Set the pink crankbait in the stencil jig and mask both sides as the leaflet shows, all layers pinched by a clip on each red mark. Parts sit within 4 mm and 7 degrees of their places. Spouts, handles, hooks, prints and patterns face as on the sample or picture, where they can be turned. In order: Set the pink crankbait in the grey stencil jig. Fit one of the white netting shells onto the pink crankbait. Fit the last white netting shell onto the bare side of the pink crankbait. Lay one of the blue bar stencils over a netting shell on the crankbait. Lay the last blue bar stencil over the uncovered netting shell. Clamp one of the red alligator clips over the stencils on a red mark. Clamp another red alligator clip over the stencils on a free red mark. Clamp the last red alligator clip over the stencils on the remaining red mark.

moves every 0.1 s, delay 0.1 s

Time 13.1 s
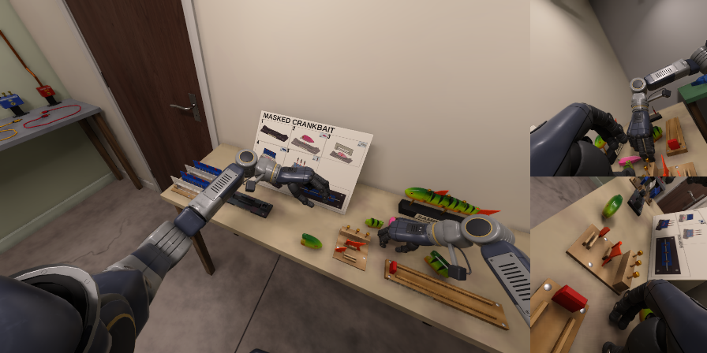C543 R602648333510598516415500553022t515528625i524566626m506563625r490540566l478539560e618601237 L539611348563571468427568506030t515476624i524431626m506431625r490460566l478461560e442610311

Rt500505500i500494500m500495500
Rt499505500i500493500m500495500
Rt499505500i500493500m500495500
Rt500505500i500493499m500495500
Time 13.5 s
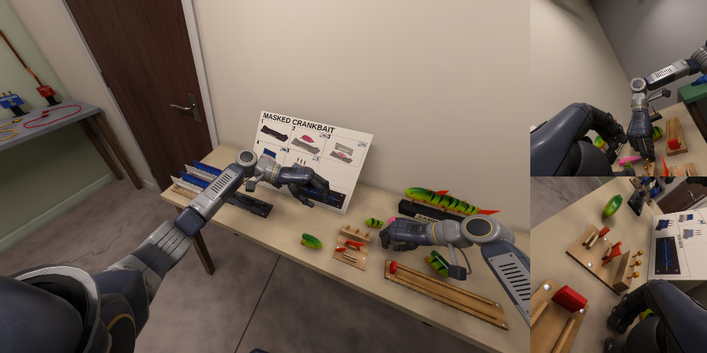C543 R602648333510598516415500553009t515534625i524559626m506557626r490540566l478539560e618601237 L539611348563571468427568506030t515476624i524431626m506431625r490460566l478461560e442610311

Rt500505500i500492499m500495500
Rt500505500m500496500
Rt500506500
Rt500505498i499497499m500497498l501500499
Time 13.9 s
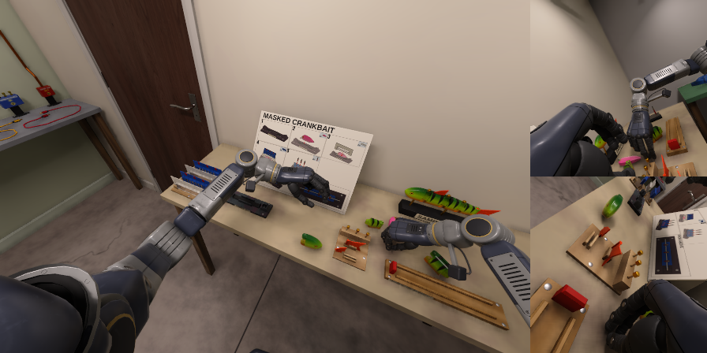C543 R602648333510598516415500553000t515540625i524551626m506551626r490540566l478539560e618601237 L539611348563571468427568506030t515476624i524431626m506431625r490460566l478461560e442610311

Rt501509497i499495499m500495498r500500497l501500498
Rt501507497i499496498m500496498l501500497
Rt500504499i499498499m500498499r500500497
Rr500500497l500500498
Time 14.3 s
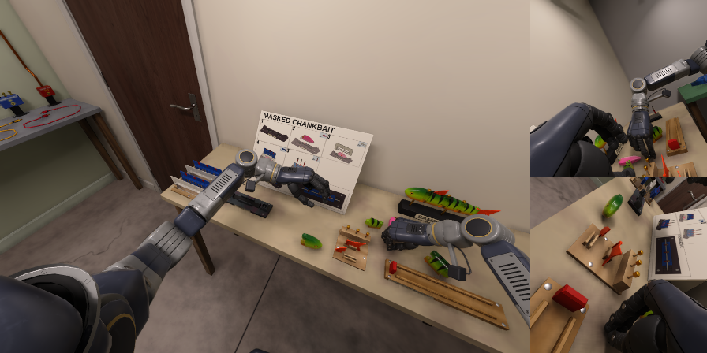C543 R602648333510598516415500553000t515542624i524550625m506550625r490540564l479539557e618601237 L539611348563571468427568506030t515476624i524431626m506431625r490460566l478461560e442610311

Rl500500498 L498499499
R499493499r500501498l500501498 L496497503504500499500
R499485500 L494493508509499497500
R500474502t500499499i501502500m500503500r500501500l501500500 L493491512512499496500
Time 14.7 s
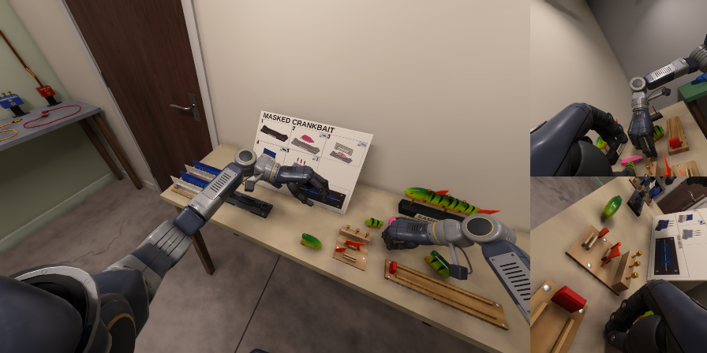C543 R602646333510598516415500553000t515542624i523550625m506550625r490541561l479540555e618601237 L538610350564571471428568509030t515476624i524431626m506431625r490460566l478461560e441610311

R502465505t500486501i502516502m500516501r500500502l500500502 L492491512512500496500
R507463513t500474501i502527502m501522501r500498503e509478517 L494493508509500497500
R513468522t500475500i501525500m500523500r500498503l500500502e508474526
R517476529i498515498m500516499r500500502l500500502
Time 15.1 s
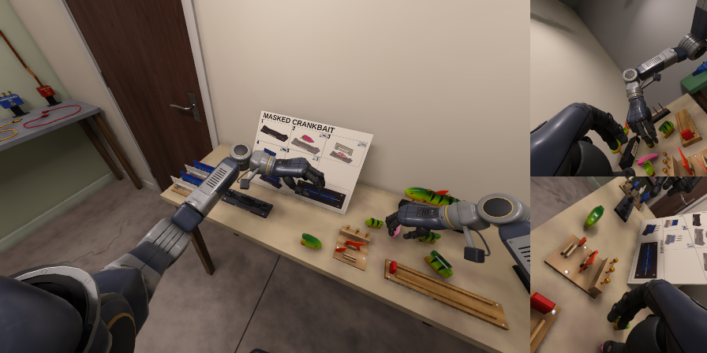C543 R604632337510598516415500553031t515524625i525571627m507569626r490540563l479540557e621594241 L536607354568572482431570519030t515476624i524431626m506431625r490460566l478461560e441609312

R519483533500501500500r500500502
R520493535r500501501
R521503535r500501501l500499501
R518510530
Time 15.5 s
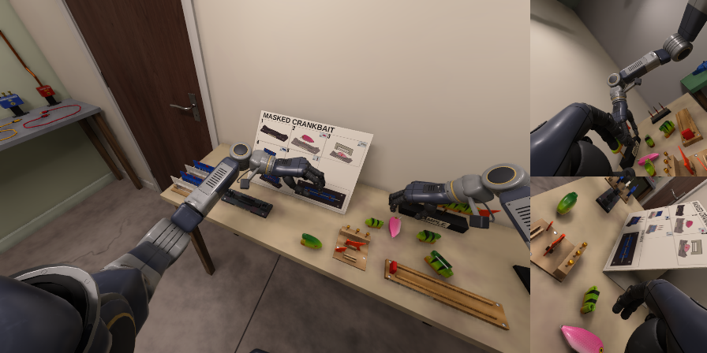C543 R613627352509598515415500553052t515514624i523580625m507580625r490540565l478540558e620585256 L536607354568572482431570519030t515476624i524431626m506431625r490460566l478461560e441609312

R513514523
R508511513
hold
R500500499500501500500
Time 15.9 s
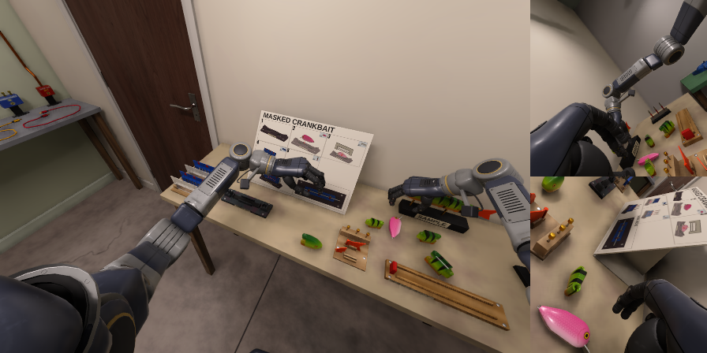C543 R618632361510598515415500553052t515513624i523580625m507580625r490541566l478539559e614582269 L536607354568572482431570519030t515476624i524431626m506431625r490460566l478461560e441609311

R499500498500501500500
hold
R497502495
R495507490e504505490
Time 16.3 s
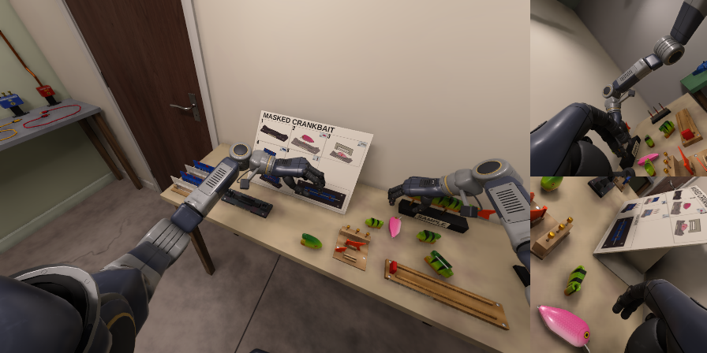C543 R618632361510598515416500554052t515513624i523580625m507580625r490541566l478539559e614582269 L536607354568572482431570519030t515476624i524431626m506431625r490460566l478461560e441609312

R492514484e506511483
R489519480500501500500
R490519482
R494517488
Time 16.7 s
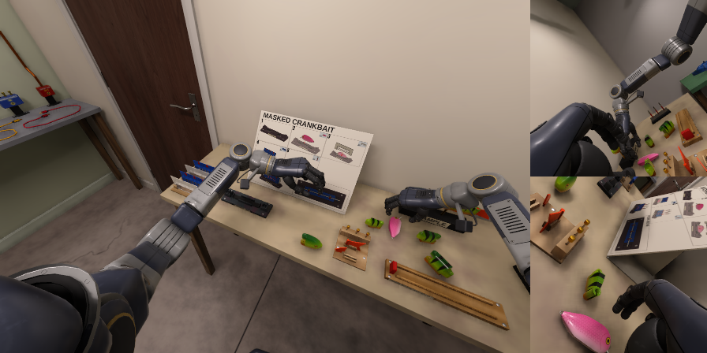C543 R615639354510598515416500555052t515513624i523580625m507580625r490541566l478539559e617588261 L536607354568572482431570519030t515476624i524431626m506431625r490460566l478461560e441609312

R496516494
R498516498
R499512499
R499508499
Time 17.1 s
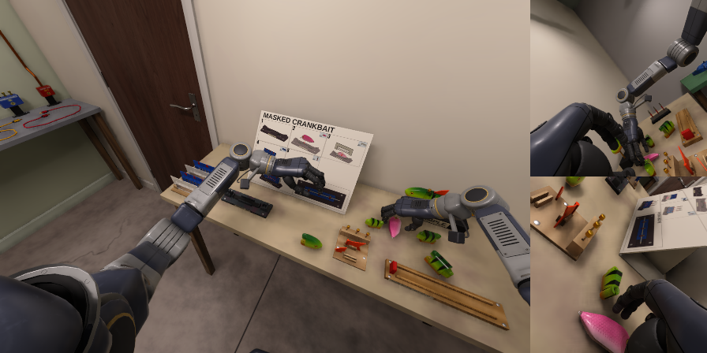C543 R614646352510598515416500555052t515513624i523580625m507580625r490541566l478539559e616592258 L536607354568572482431570519030t515476624i524431626m506431625r490460566l478461560e441609312

R499504499
R499501499
hold
Rt500505500i500495500m500495500
hold
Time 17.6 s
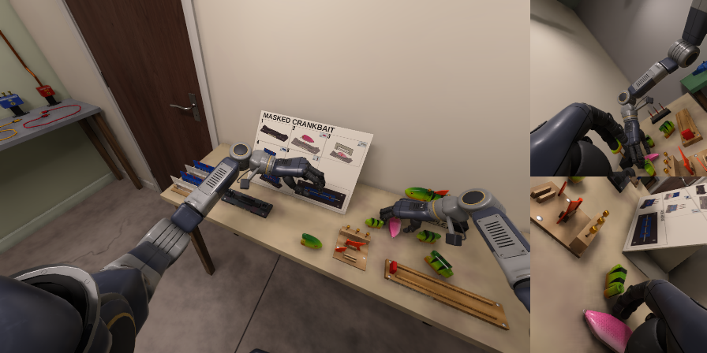C543 R614648352510598515416500555052t515513624i523580625m507580625r490541566l478539559e615594258 L536607354568572482431570519030t515476624i524431626m506431625r490460566l478461560e441609312

Rt500505500m500495500
Rt500504500i500495500m500496500
Rt500504500m500496500
Rt500504500i500495500m500496500
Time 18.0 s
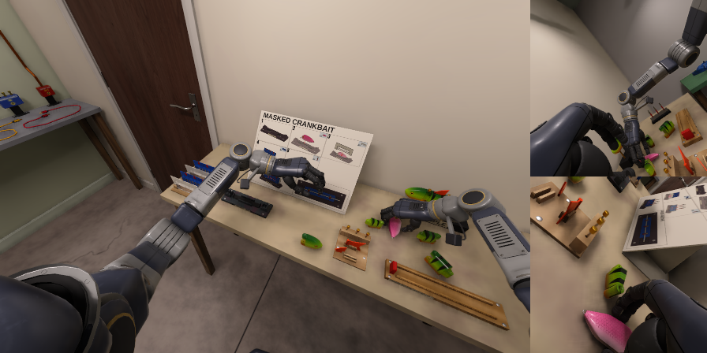C543 R614648352510598515416500555041t515519624i523576625m507574625r490541566l478539559e615594258 L536607354568572482431570519030t515476624i524431626m506431625r490460566l478461560e441609312

Rt500504500i500495500m500496500
Rt500504500i500495500m500496500
Rt500499500i500495500m500501500
Ri500495500m500501500
